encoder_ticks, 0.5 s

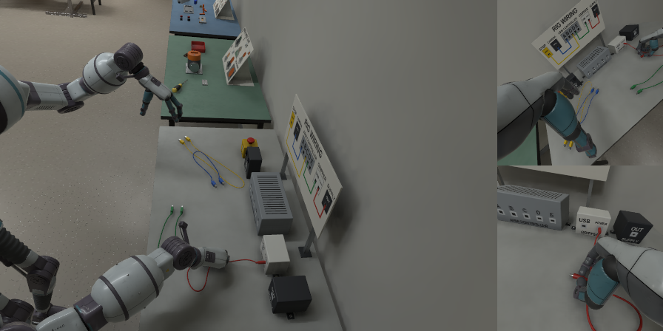R joints 72 23 -67 83 38 -51 61, 808 80 799, -5 39 -92, 100 9 -2, 0, tips 25 44 133, 27 68 135, 9 54 86. L joints 11 56 40 129 65 -95 14, 489 524 1106, 0 0 -100, -100 0 0, 119, tips 21 14 152, 30 -130 154, 6 -130 154. Torso joints 492. Base. Camera 858 -610 1885, 2 76 -65, 99 9 14
2865,2310,1283,2988,2475,1473,2746,0,25,44,133,27,68,135,9,54,86,2178,2682,2500,3515,2784,969,2206,119,21,14,152,30,-130,154,6,-130,154,492,0,0,2048

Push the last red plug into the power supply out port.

2873,2315,1298,3002,2487,1448,2758,0,25,54,129,29,59,131,9,54,79,2177,2682,2501,3516,2784,969,2206,119,21,14,152,30,-130,154,6,-130,154,492,0,0,2048
